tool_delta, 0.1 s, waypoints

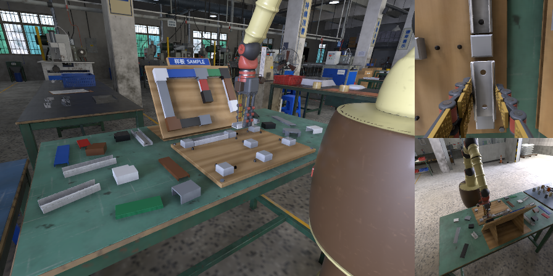R 157 239 841, 0 100 0, -55 0 83, 35. Base. Camera 307, 1 36 93, 100 -2 0

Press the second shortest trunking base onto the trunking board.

R501499512500500501465 B500499500
